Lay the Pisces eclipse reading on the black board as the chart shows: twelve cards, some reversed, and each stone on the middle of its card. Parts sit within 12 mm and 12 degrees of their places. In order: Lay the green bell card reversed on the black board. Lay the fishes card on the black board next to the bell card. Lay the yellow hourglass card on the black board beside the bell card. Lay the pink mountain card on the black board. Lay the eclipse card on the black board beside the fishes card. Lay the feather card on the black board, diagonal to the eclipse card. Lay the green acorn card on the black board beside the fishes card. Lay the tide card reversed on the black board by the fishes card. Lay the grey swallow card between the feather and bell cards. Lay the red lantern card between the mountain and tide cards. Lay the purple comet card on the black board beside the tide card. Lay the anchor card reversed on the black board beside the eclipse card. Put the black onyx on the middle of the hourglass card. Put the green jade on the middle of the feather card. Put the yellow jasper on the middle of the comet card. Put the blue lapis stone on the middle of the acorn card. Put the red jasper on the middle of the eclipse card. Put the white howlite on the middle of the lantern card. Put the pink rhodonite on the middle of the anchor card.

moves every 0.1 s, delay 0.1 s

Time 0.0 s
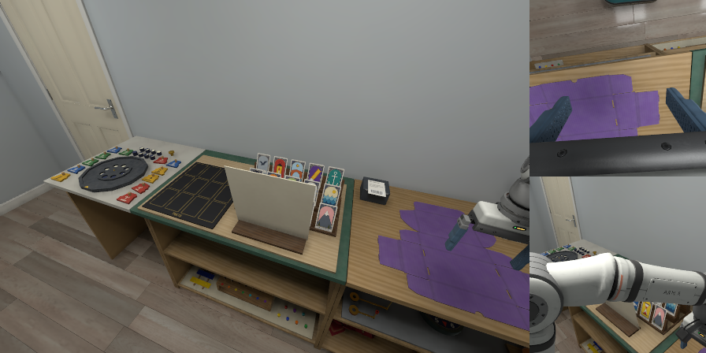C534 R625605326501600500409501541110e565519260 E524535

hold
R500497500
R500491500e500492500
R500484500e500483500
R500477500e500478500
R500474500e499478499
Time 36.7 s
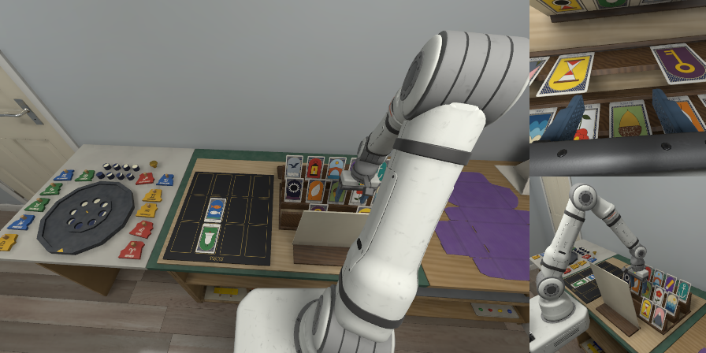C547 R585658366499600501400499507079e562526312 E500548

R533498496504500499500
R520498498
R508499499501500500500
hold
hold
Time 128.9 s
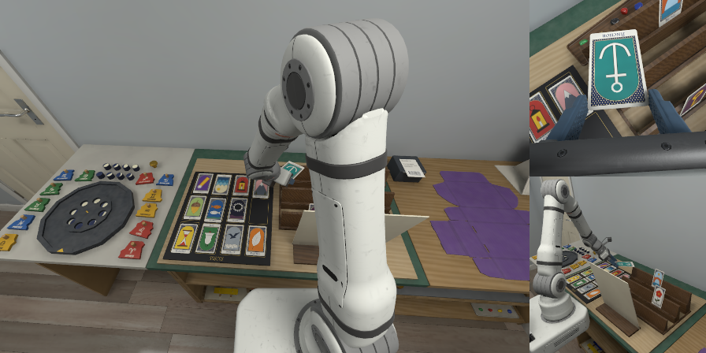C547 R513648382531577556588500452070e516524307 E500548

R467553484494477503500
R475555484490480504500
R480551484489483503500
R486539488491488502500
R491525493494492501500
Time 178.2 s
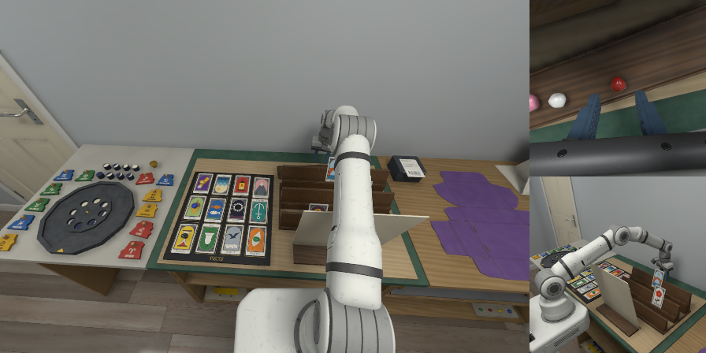C547 R570683441500600500403500523040e555582360 E500548

R499518500
R500518499
R500515499
R500512499
R500509500
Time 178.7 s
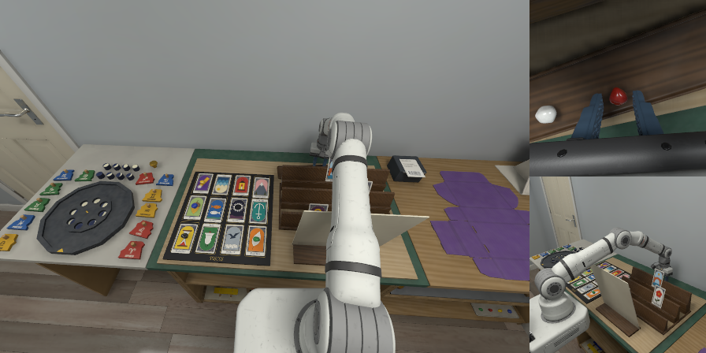C547 R570692441500600500403500523034e555587361 E500548

hold
hold
hold
hold
R500500500500501500479
hold
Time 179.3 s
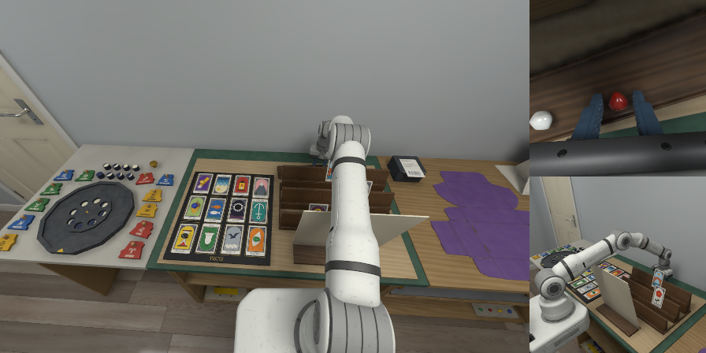C547 R570693441500600500403500523034e556588362 E500548

R500500500500500500500
hold
hold
hold
R500499499
R500496499
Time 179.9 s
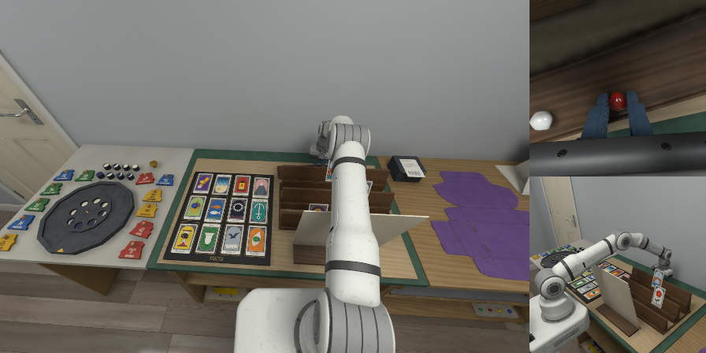C547 R570693441500600500403500523020e555588362 E500548

R499491499500500500490
R495482497500502500500
R489473494500504500500
R481464488500508500500
R474458483500511500500
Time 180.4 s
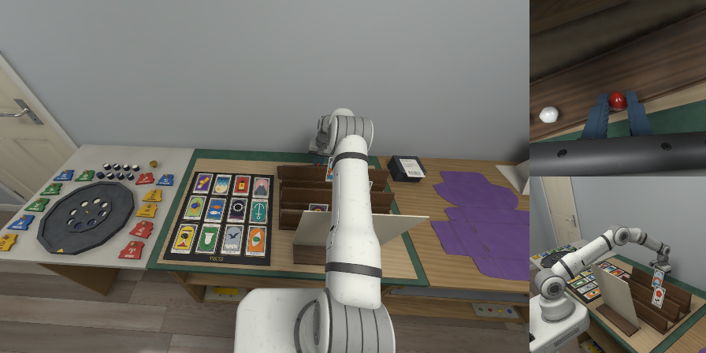C547 R565682438500600500405500530020e553577358 E500548

R469455480500513500500
R465454478499514500500
R464454477499514500500
R464457477499514500500
R462467476499516500500
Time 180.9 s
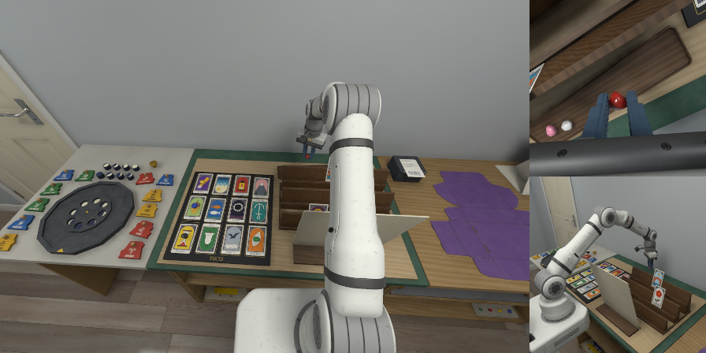C547 R546658426501600500415500553020e543553346 E500548

R459479474499517500500
R455494472500518500500
R452506469500520500500
R450513468500521500500
R450516469500521500500
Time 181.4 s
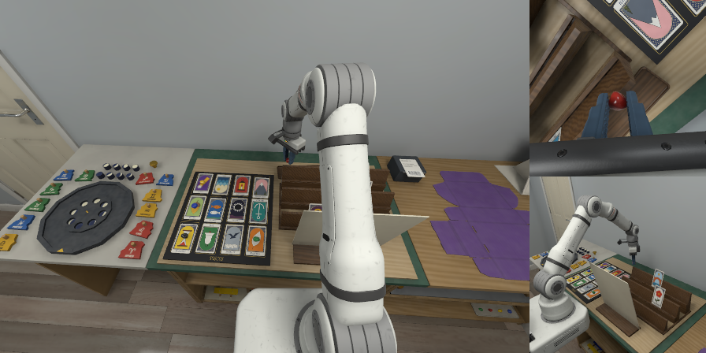C547 R522656411501600500439500579020e530542337 E500548

R450518469500520500500
R451520469500520501500
R452523470500520501500
R454527470500519500500
R455531471500519500500
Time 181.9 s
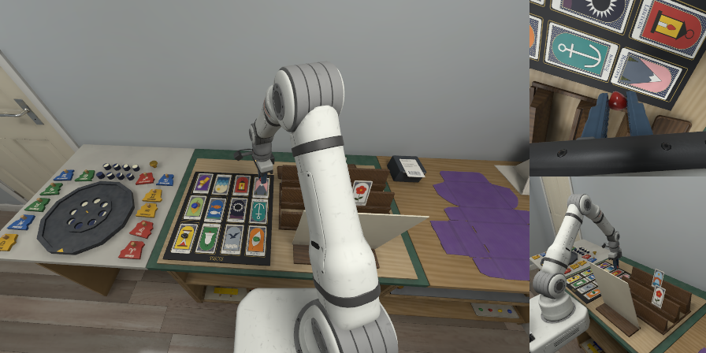C547 R495668394501600500472500596020e515542333 E500548

R457533472500518500500
R460531475500516500500
R465527478500515500500
R474519484500511501500
R484512490500507501500
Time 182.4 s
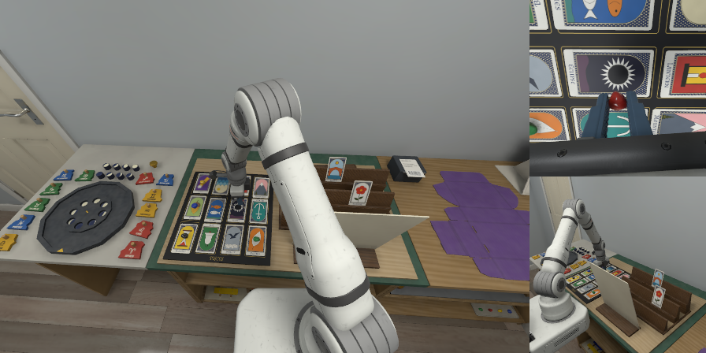C547 R475683382501600500500500600020e501550334 E500548

R493506495
hold
hold
hold
hold
R500504500500497500500
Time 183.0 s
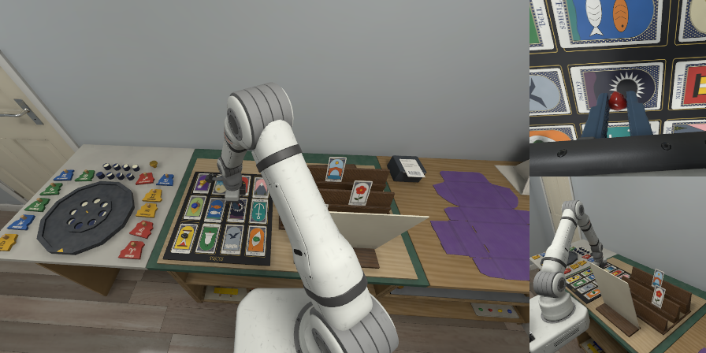C547 R473685381500600500503500600020e500551334 E500548

R501510500500493500500
R501514500500491500500
R501515501500492500500
R501512500500495500500
R501507500
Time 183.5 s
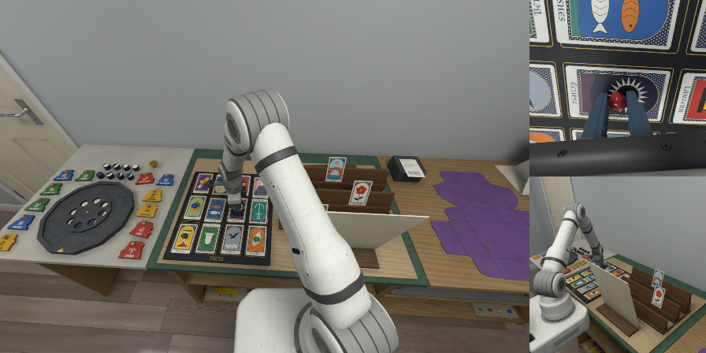C547 R474691381500600500490500600020e498555337 E500548

hold
R500500500
hold
hold
R500500499500500500520
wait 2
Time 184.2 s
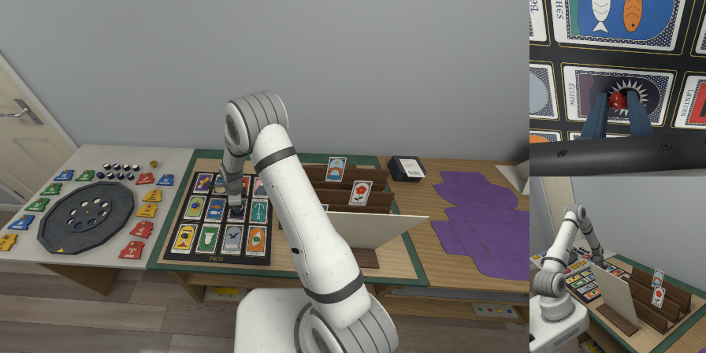C547 R474692381500600500490500600030e498556337 E500548

hold
hold
hold
R500498500
R500494500
R502487501
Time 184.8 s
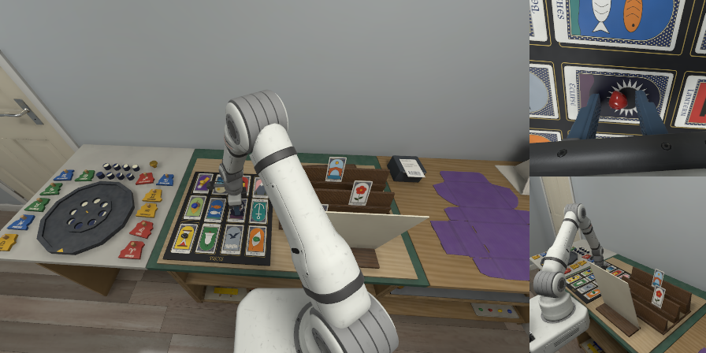C547 R474691381500600500490500600040e498555337 E500548

R505480502500501500500
R512473506500503500500
R522467511500506500500
R532463516500508500500
R540462520500510500500
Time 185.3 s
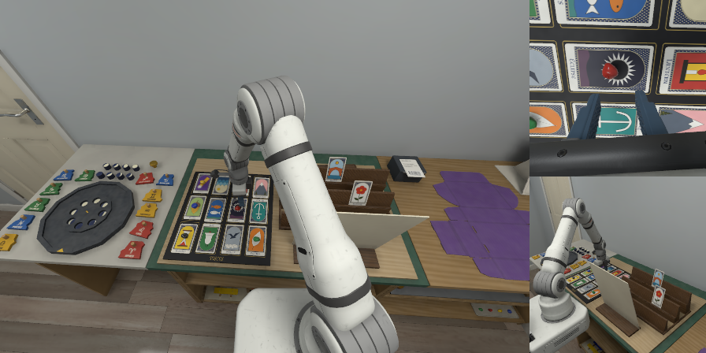C547 R483676385500600500498500600040e507545333 E500548

R545462522500511500500
R546462523500512500500
R547465524500512499500
R549471525500512499500
R551481525500513500500
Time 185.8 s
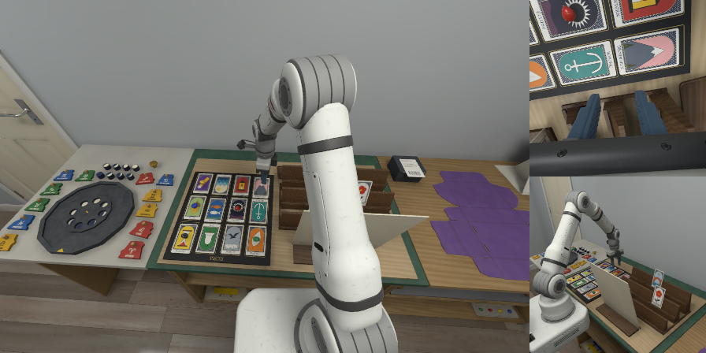C547 R508657398500600500520500598040e524537330 E500548

R554491527500514500500
R556499528500514499500
R557503528500514499500
R557504528500514500500
R557505528500514500500
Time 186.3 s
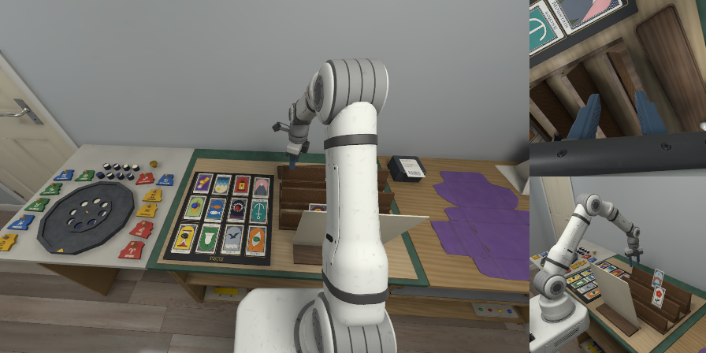C547 R539655413499600500545501589040e539543338 E500548

R557505529500514499500
R558505529501514499500
R557507528501514499500
R554511526500514500500
R550520525500513500500
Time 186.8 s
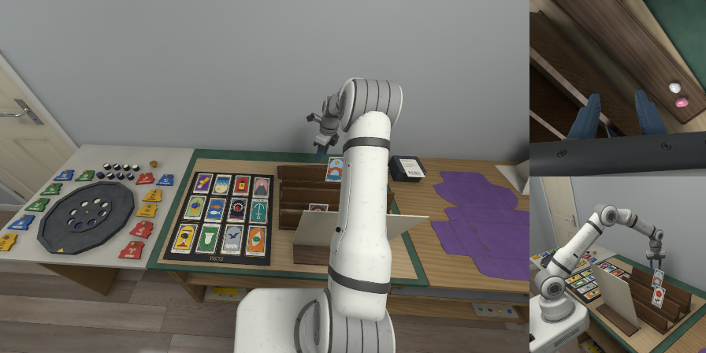C547 R570659428500600499567501574040e554557348 E500548

R546531523501511499500
R540537520501510499500
R534539517500509500500
R527534513500507500500
R518524509501504499500
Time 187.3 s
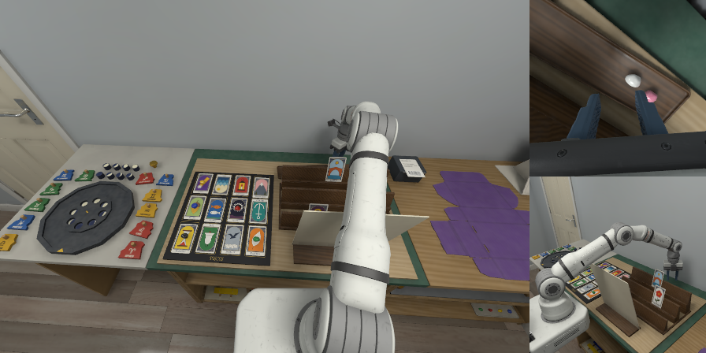C547 R590678438499600499580501560040e566581357 E500548

R509512505501502499500
R503504502
hold
hold
hold
hold
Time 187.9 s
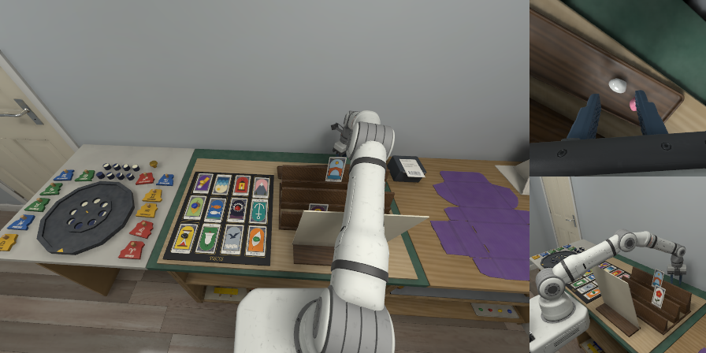C547 R593681439500600500581500559040e568585358 E500548

R500506500
R500513500
R500517500
R500518500
R500517500
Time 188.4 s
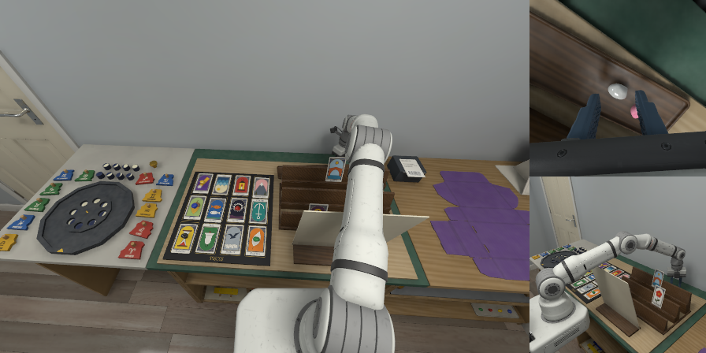C547 R593688439500600500581500559040e568590359 E500548

R500515500
R500511500
R500509499
hold
hold
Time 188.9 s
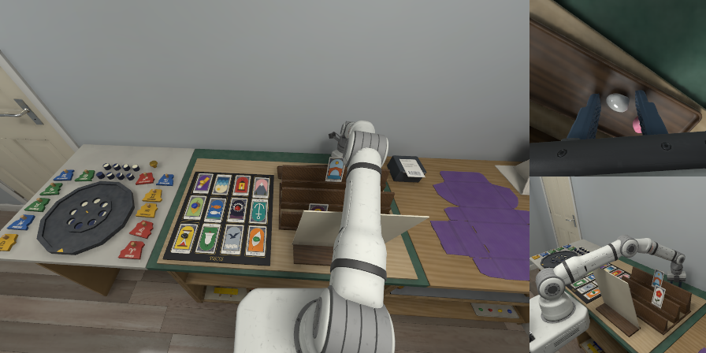C547 R593693439500600500581500559040e568594360 E500548

hold
hold
R500500500500500500473
hold
hold
hold
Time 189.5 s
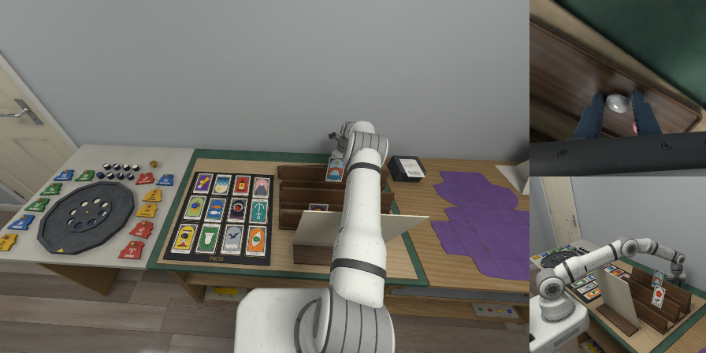C547 R593693439500600500581500559026e568594360 E500548

hold
hold
R500499500
R500495500
R498491500
R489488501
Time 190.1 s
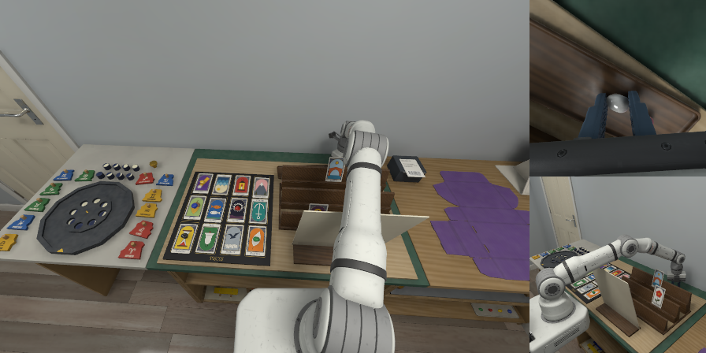C547 R593692440500600500581500559024e568592360 E500548

R477487503
R461489506500499500500
R448493507
R439497506500499500500
R434498504
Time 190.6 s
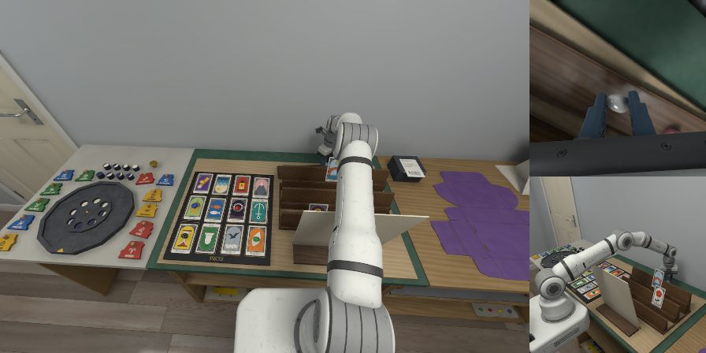C547 R570687442500600500580500560024e556586361 E500548

R433498499500499501500
R433498494
R433496490500499500500
R433496486500499500500
R434496484500499500500
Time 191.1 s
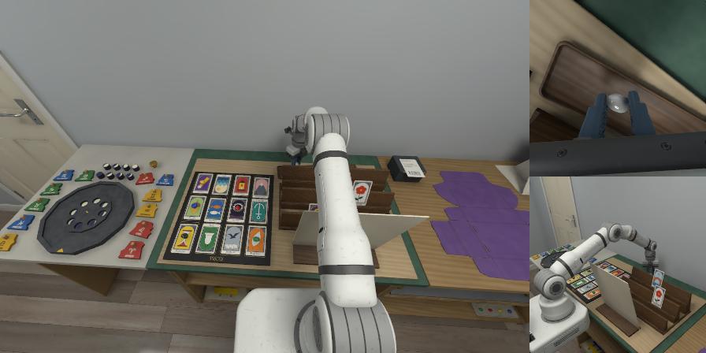C547 R534686439500600500579500561024e536578360 E500548

R435497483500499501500
R436497480500499501500
R437498476500499500500
R439499471500499500500
R441499468500499500500
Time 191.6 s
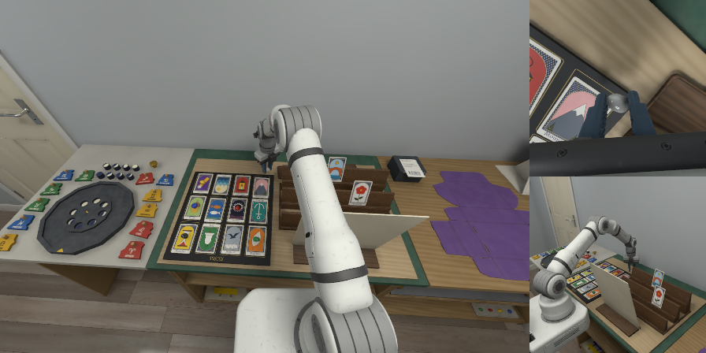C547 R499685427500600501578500563024e517571354 E500548

R446499469
R452500473499499501500
R465500481
R479500488
R490499494
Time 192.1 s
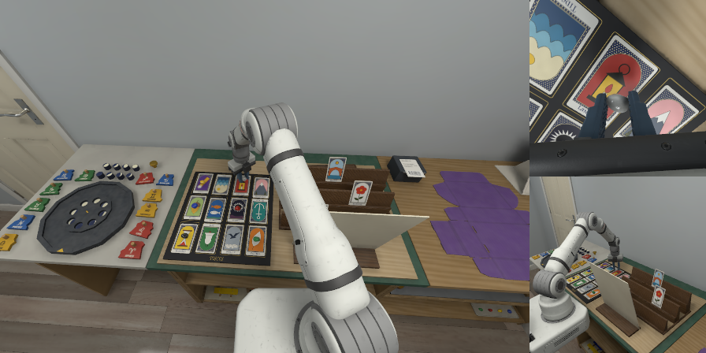C547 R477685415499600500577500564024e505568348 E500548

hold
hold
hold
R500505500500499499500
R500510500
R500514500
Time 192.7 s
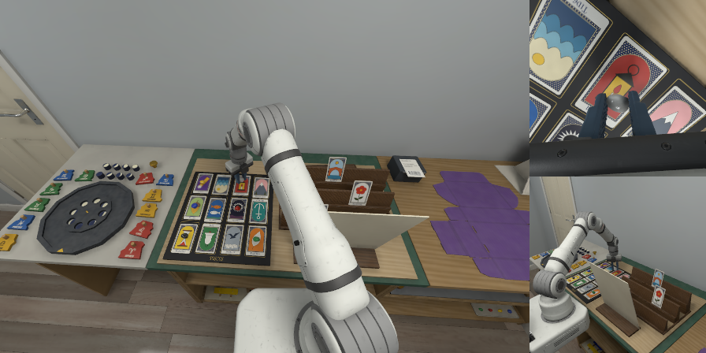C547 R476686414500600500577500564024e503569349 E500548

R500515500
R500512499
R500507499
R500503500
hold
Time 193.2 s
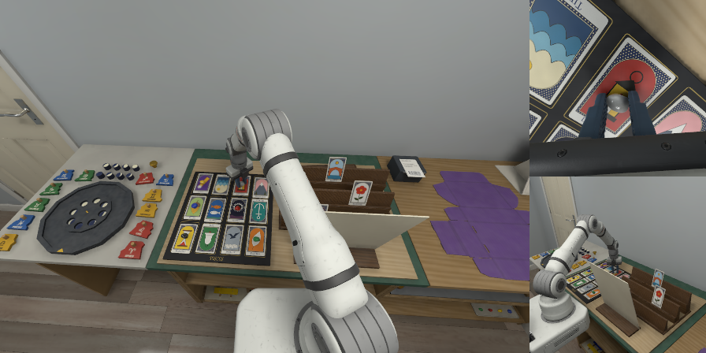C547 R476692414500600500577500564024e503572350 E500548

hold
hold
R500499499501500499516
hold
R500499500500500500500
hold
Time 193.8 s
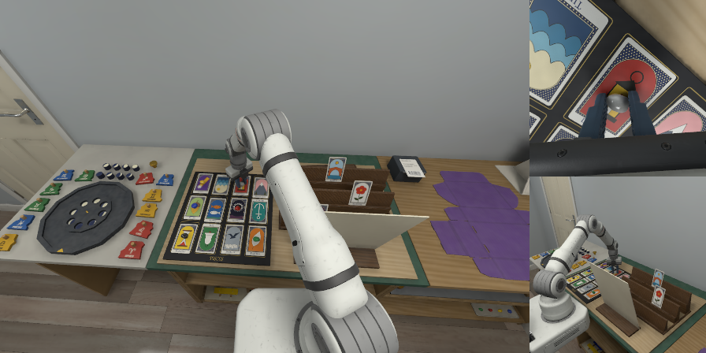C547 R476692414501600501577499564030e503572350 E500548

hold
hold
R500498499
R500494500
R502487500
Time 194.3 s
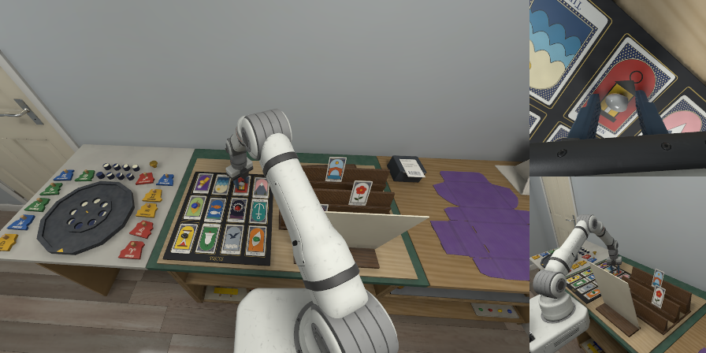C547 R476691414500600500577499564040e503572349 E500548

R505479501500501500500
R514471502500503500500
R526465505500504500500
R537462506500506500500
R546460508500508500500
